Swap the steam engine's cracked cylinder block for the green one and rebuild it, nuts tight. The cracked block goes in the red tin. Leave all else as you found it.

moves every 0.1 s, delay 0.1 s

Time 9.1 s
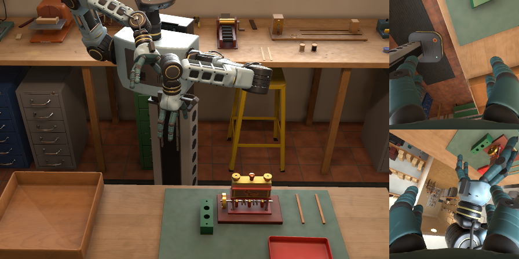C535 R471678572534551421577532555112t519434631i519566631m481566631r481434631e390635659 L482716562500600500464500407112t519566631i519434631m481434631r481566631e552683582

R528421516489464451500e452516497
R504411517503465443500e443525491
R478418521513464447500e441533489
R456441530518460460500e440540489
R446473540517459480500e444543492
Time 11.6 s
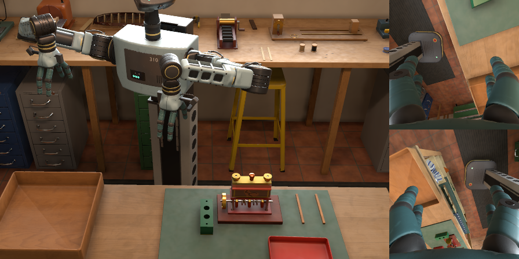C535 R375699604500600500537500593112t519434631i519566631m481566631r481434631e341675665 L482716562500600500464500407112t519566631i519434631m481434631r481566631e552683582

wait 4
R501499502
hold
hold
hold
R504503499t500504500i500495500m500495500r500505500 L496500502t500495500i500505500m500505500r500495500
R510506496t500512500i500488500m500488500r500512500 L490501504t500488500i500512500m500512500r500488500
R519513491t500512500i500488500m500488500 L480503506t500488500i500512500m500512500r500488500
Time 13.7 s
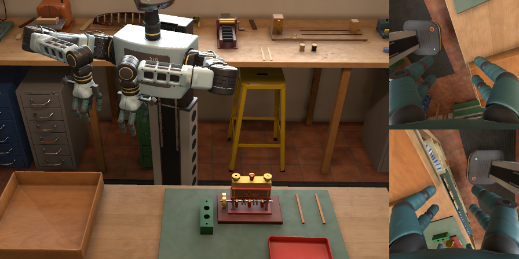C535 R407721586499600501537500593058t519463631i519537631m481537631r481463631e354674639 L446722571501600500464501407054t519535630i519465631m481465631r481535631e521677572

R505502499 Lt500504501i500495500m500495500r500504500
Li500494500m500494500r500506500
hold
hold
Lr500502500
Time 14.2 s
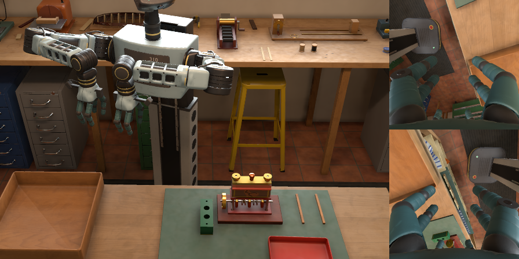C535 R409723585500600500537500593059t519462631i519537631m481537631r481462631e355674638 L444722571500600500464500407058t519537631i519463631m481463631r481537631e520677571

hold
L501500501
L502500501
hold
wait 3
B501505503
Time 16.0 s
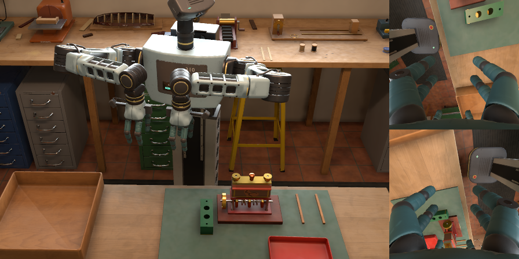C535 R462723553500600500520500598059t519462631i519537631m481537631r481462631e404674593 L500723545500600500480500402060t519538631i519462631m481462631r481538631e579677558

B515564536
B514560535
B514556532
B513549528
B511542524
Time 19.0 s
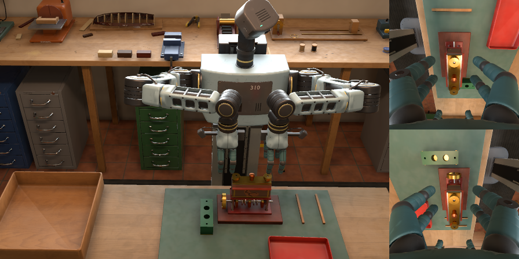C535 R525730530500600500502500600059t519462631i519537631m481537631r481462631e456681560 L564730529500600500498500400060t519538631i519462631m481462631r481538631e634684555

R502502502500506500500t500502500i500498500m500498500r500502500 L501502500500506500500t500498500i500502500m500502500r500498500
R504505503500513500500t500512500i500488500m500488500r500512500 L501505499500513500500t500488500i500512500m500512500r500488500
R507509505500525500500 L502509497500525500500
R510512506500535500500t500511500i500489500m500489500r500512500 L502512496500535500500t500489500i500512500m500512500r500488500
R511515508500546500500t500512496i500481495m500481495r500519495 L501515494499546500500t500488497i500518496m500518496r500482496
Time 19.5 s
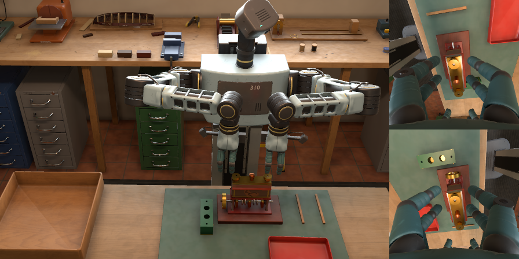C535 R527732531500600500528500596037t519474632i519527631m481527631r481473631e457681560 L564732527500600500472500404038t519526631i519473631m481473631r481527631e635687555

R512517509500552500500t500503500i500496500m500496500r500504500 L499517494499553500500t500497500i500504500m500504500r500496500
R511517508500555500500 L496517494499555500500t500486495i500520493m500520493r500480493
R510517507500554500500 L495517495500554500500t500503501i500495501m500495501r500505501
R508516505500548500500t500499500 L494516497500548500500r500506502
R506514504500540499500t500507500i500494500m500494500r500506500e506496499 L495515498500540500500t500500502i500498503m500498503r500502503
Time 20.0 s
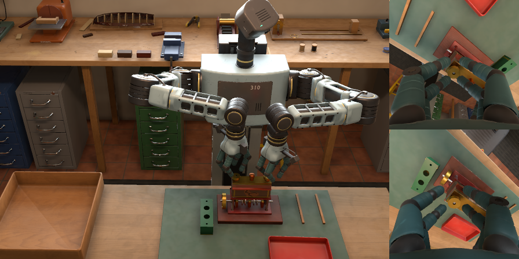C535 R532740533499600500589500546030t519477631i519522631m481522631r481478631e461679559 L563740525500600500411500454022t519520630i519482629m481482629r481518630e633693552

R504512503500528499500t500507498i500493498m500493498r500507498 L496512500499527500500t500491501i500507502m500507502r500494502
R502509503500517500500t500519493i500472488m500472488r500528488 L497509501500517500500t500496499i500507499m500507499r500493498
R501505502500508500500t500505500i500495500m500499500r500501500 Lt500494497i500512495m500514495r500486494
Ri500500502m500502501r500499501 Lt500495496i500511494m500515493r500484493
Rt500498504i500506505 L500502501i500510495m500516493r500483493
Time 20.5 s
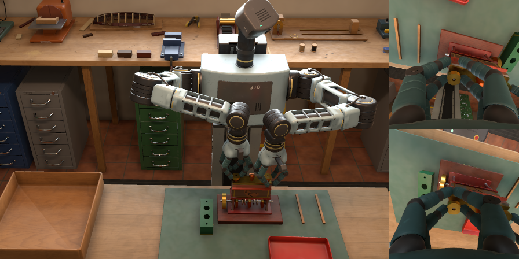C535 R534744534500600500598500521005t519488630i519509629m481519631r481480631e462678558 L561744524500600501402500479004t519512628i519492627m481482631r481518631e632695551

Rt500511495i500483492m500477490r500524490 Lt500496499m500517493r500483493
Rt500527482i500461469m500456469r500545469 Lt500497499i500504498m500518492r500481492
Rt500533471i500455450m500448449r500552449 Li500504498m500520492r500480492
Rt500526479i500463462m500451457r500549457 Lt500501500i500501500m500516494r500485494
R500499501t500520485i500470472m500456467r500544466 Lt500507502i500491503m500505498r500495498
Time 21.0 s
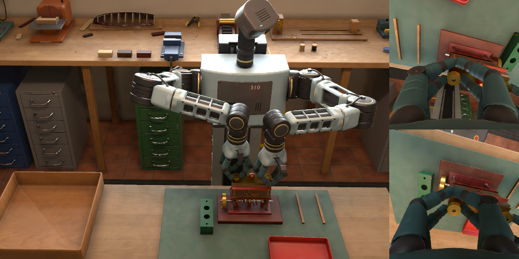C535 R533744534500600501598500521000t519494627i519503626m481517630r481483630e462679558 L561744524500600501402500479000t519509627i519496625m481482630r481518630e632696551

R500499501499499500500t500515490i500476480m500462475r500538475 L500501501499499500500t500508503i500488504m500503499r500497499
R497499500499482500500t500509494i500483487m500469483r500532482 L503501502499482500500t500496499i500505498m500519492r500480492
R494499498500458500500t500504497i500492494m500477489r500524489 L506501504499458500500t500488495i500516492m500526488r500474488e506494504
R492499496500439500500t500498501i500501500m500486495r500514495 L509500506500438500500t500486494i500520490m500529487r500472487
R492499493500431500500t500492504i500511504m500496499r500504499 L509500508500429500500i500512493m500528487
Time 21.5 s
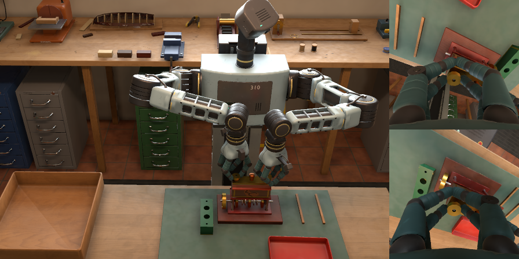C535 R532744533500600500581500558000t519491627i519503626m481517630r481482631e460681558 L563744525500600500418500443000t519508627i519497625m481482630r481517630e634694552

R493499492500428500500t500491503i500511504m500497499r500503499 L507500511500427500500t500498500i500502499m500519493r500481493
R496500490500428500500t500496501i500506502m500493498r500507498 L505500512500427500500t500505502i500493503m500509497r500491497
R498500490499428500500t500517491i500477485m500468483r500532483e501510496 L502500513500427500500t500509503i500488504m500504499r500496499e504492504
R500500490499428500500t500533478i500458462m500451460r500549460e503508496 L500500513500427500500t500506502i500492503m500507498r500492498e501490503
R503499490499427500500t500533474i500458454m500448448r500552448 L497500512501428500500t500486492i500520488m500532483r500467482e499490502
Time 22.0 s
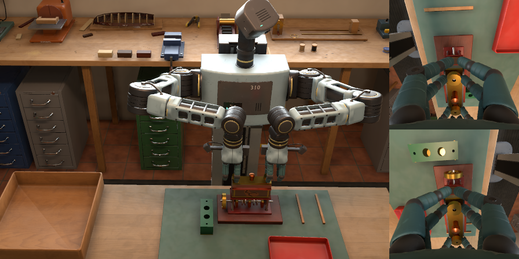C535 R530744529500600500484500599000t519493626i519502624m481517631r481483631e459686557 L565744530500600499516499401011t519515630i519489628m481482630r481519631e637691555

R505499491499427500500t500526479i500466464m500449452r500550452 L495500511501428500500t500480490i500527484m500535481r500464480
R507499493500428500500t500521485i500472474m500453462r500546462 L493500510501428500500t500487494i500519489m500530485r500469484
R508499494500430500500t500503498i500493495m500473486r500527486 L491500508500429500500t500503501i500498500m500514494r500486494
R505500498500463500500t500484505i500520506m500499499r500500499 L495500505500463500500t500514504i500482506m500498500r500502500
R498499502499511499500t500479506i500527508m500506501r500493501 L501500500500511500500t500517505i500478507m500494501r500506501
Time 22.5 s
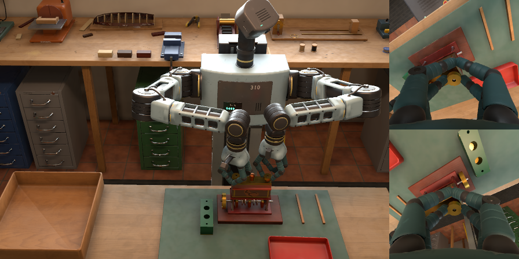C535 R533744525499600501408499539000t519489627i519504624m481518631r481483631e462690554 L562744533500600500592500461002t519512628i519494626m481482630r481519631e635687555

R493500506499550499500i500525507m500507501r500492501 L507500496501550500500i500481505m500493501r500506500
R492500508500568500500t500492501i500514503e491490507 L508500494500567500500t500506501i500490502m500494501r500505500
R494500510500572500500t500499500i500505501m500503500r500497500 L506500492500572500500t500501500m500498500r500502500e504508500
R496499512500572500500t500502500i500500501m500500499 L504500491500573500500e501506499
R498499513500572500500i500499500r500501499 L502499490500573500500
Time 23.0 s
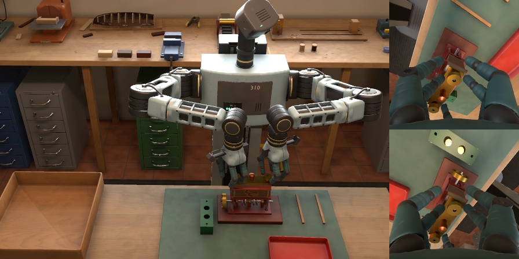C535 R530744528500600499476501597038t519473631i519527631m481524631r481475631e459686557 L565744530500600500524500403033t519525631i519476631m481476631r481524631e637691555

R500499513501572500500t500502500m500499500r500501500 L499499490499572500500t500499500i500501500r500499500
R503499512501572500500i500499500 L496500490499572500500
R505499511501572500500t500502500i500499500m500499500r500502500 L495500491499572500500t500498500i500502500m500502500r500498500
R508500509500572500500t500510500i500490500m500495500r500505500 L493500493499572500500t500495500i500505500m500504500r500495500
R509500507500571500500i500490500r500505500e510486501 L491499495499571500500t500495500m500504500
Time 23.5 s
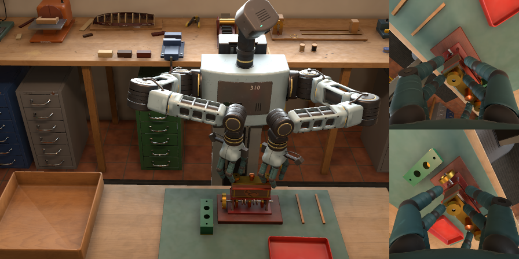C535 R531744533500600500569500573034t519476631i519525631m481523631r481477631e459683558 L564744525500600500431500427030t519523631i519477631m481477631r481523631e635694553

R505499504500537500500t500505500i500496500m500495500r500505500 L495500499500537500500t500495500i500505500m500504500r500496500
R498499500500489500500t500504500i500495500m500495500r500499500 L502499502500489500500t500495500i500505500m500504500r500496500
R493499497500450500500t500502500m500495500r500499500 L507499505500449500500t500496500i500504500m500504500r500498500e508494505
R491500494500433500500t500506498i500491497m500491497r500510497 L508499508499432500500t500494498i500509497m500510497r500490497
R492500492500428500500t500515493i500478489m500477489r500526489 L506500510500428500500t500483491i500527485m500529485r500470485
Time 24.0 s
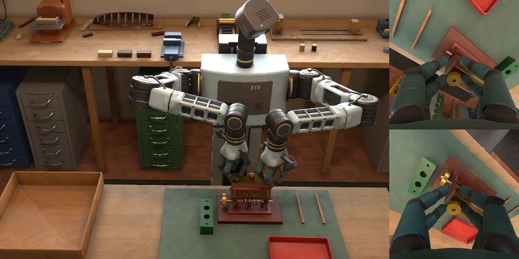C535 R531744532500600500567500574012t519486631i519514631m481518632r481479631e459682558 L564744526500600500433500425013t519515631i519485631m481481631r481520631e635694553

R494500491500428500500t500522487i500468480m500465479r500538479 L504500512500428500500t500473483i500539471m500543470r500456470
R497500490500427500500t500516491i500477486m500468482r500534482e501510496 L501499512500428500500t500479486i500531476m500541471
R500500490500428500500t500507496i500488493m500474487r500527487 L499499513500428500500t500487492i500521485m500536477r500462476
R502499490499428500500t500500499i500498499m500483493r500518493 L497499512501428500500t500493496i500512492m500529485r500470484e499490502
R504499491499428500500t500495502i500505502m500491497r500510497 L494499511501428500500t500498499i500505497m500522490r500477489
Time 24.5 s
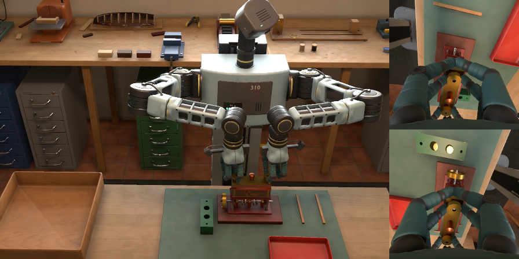C535 R530744528500600501473499596000t519493627i519504626m481518631r481482631e459687556 L565744530500600499527499404000t519507626i519497625m481483630r481518631e637692555

R507500492499428500500t500494502i500508502m500492497r500508497 L492499510501427500500t500501500i500501499m500519492r500480492
R508500494499428500500t500489503i500513504m500498499r500502499 L491499508500428500500t500509503i500490503m500508497r500492497
R507500496500445500500t500487503i500516504m500503500r500496500 L492499506500445500500t500516504i500480505m500497500r500503500
R504500499500469500500t500489502i500514503m500504500r500495500 L495499503500470500500t500516504i500479506m500494501r500505500
R501500500m500504500r500495500 Lt500510502i500486504m500494501r500505500
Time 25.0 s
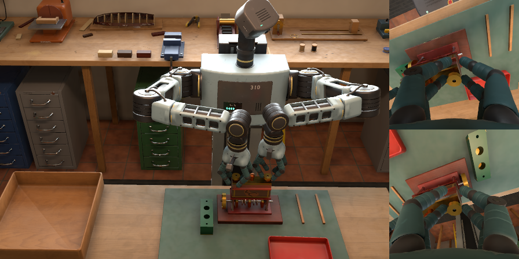C535 R533744525499600501404499527026t519478631i519520631m481522631r481478631e463691553 L562744533501600500596499473024t519522630i519481629m481480631r481521631e635687555

Ri500504501r500497500 Lr500504500
Ri500501500m500501500r500499500 Lt500501500m500498500r500502500
R500499502499501499500 Lt500499500r500500501
R497499502499518499500t500501500i500499500 L503500500500517500500r500499500
R494499504500542500500 L506499498500541500500i500501500
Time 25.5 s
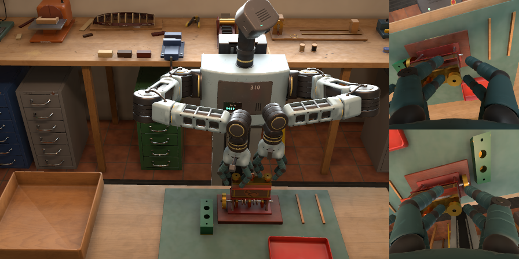C535 R533744525500600500403500526032t519476631i519524631m481524631r481476631e463691554 L562744533500600500597500474034t519525631i519475631m481476631r481524631e635687555

R492499506500561500500e494491505 L508499495500561500500
R492499509500569500500e493489506 L508499493500570500500t500499500
R493499510500572500500e494489506 L506500492500572500500
R495499512501572500500e495491505 L504500491500572500500
R498499512501572500500e497490505 L502500490500572500500
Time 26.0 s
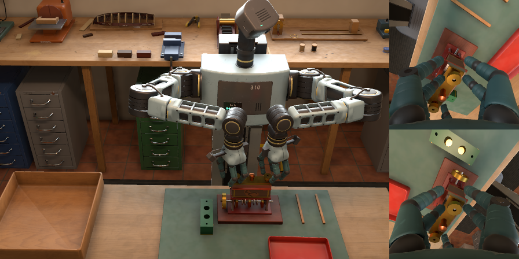C535 R530744528500600500475500597031t519477631i519523631m481524631r481476631e459687556 L565744530500600500525500403031t519524631i519476631m481476631r481523631e637691554

R501500512501572500500 L500499490499572500500
R503500512500572500500 L497500491499572500500e494504496
R505499511500572500500t500502500i500498500m500497500r500502500 L494500491499572500500t500498500i500503500m500503500r500498500
R507499510500572500500t500505500i500495500m500495500r500505500 L492500493499572500500t500495500i500505500m500505500r500495500
R509500508500571500500t500505500m500495500 L491499495500571500500i500505500m500505500
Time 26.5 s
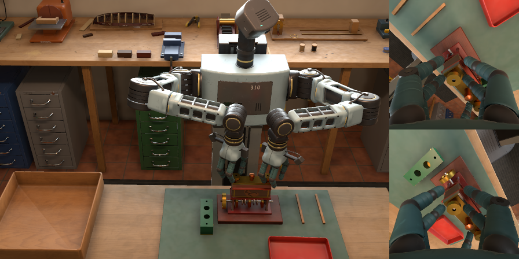C535 R531744533500600500576500565027t519479631i519522631m481522631r481478631e460681558 L563744525500600500424500435027t519522631i519478631m481478631r481522631e635694553

R505500504501537500500t500505500i500495500m500495500r500505500 L495499498500537500500t500495500i500505500m500505500r500495500
R498500500501489500500t500505500i500495500m500495500r500499500 L502499502500489500500t500495500i500505500m500499500r500495500
R493499496500450500500t500506498i500491497m500490497r500510497 L507499505499450500500t500494498i500510497m500511497r500490497
R491499494500433500500t500518491i500471485m500469484r500531485e493511499 L508500508499432500500t500481491i500529484m500532484r500469484e509493506
R493499492500428500500t500528482i500459469m500454467r500546468e495511498 L507500510500428500500t500472482i500542467m500547466r500454466e508492506
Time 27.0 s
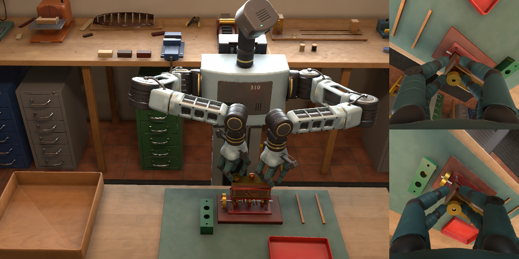C535 R532744533500600500574500567010t519487630i519513630m481519632r481481631e460682558 L564744525500600500426500433010t519514630i519487630m481481631r481518631e634695552

R495499491500428500500i500466472m500455465r500544467e497511497 L505499512500428500500i500534471m500546465r500455465e506492505
R497499490499427500500t500515490i500477482m500459472r500539474e500511496 L502499512500428500500t500485490i500523482m500540472r500460472e504493504
R500499490499428500500t500509495i500485490m500466481r500532482e502511495 L500499513500428500500t500491495i500515490m500534481r500467480e502492503
R502499490499428500500t500503498i500493495m500474487r500524488e505510494 L497499512501427500500t500497498i500507495m500526487r500475487e499492502
R505499490500428500500t500498500i500500499m500481492r500517493e507510494 L495499511501427500500t500502500i500500499m500519492r500481492e496491500
